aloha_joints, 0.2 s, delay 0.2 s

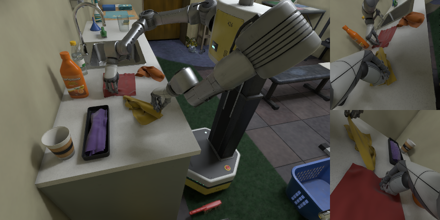R joints 64 50 -73 96 86 -43 -15, 673 -120 931, 1 1 -100, 36 93 1, 0, tips 18 49 134, 26 56 136, 6 53 134, -11 51 132. L joints 98 66 -137 134 -7 -25 101, 469 143 978, 2 -2 -100, -63 78 -2, 0, tips 19 -53 131, 26 -60 136, 6 -59 136, -12 -53 131. Torso joints 787. Base. Camera 641 734 1505, -23 -72 -66, -96 28 3
[1.718, 1.160, -2.395, 2.337, -0.123, -0.433, 1.755, 0.00, 0.019, -0.053, 0.131, 0.026, -0.060, 0.136, 0.006, -0.059, 0.136, -0.012, -0.053, 0.131, 1.115, 0.880, -1.273, 1.683, 1.510, -0.742, -0.261, 0.00, 0.018, 0.049, 0.134, 0.026, 0.056, 0.136, 0.006, 0.053, 0.134, -0.011, 0.051, 0.132, 0.787, 0.000, 0.000, 0.000]

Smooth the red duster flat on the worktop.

[1.717, 1.168, -2.399, 2.345, -0.127, -0.435, 1.751, 0.00, 0.019, -0.060, 0.128, 0.023, -0.049, 0.131, 0.006, -0.053, 0.133, -0.012, -0.053, 0.131, 1.109, 0.873, -1.281, 1.675, 1.501, -0.740, -0.261, 0.00, 0.019, 0.064, 0.127, 0.022, 0.046, 0.131, 0.006, 0.051, 0.133, -0.011, 0.051, 0.132, 0.787, 0.000, 0.000, 0.000]
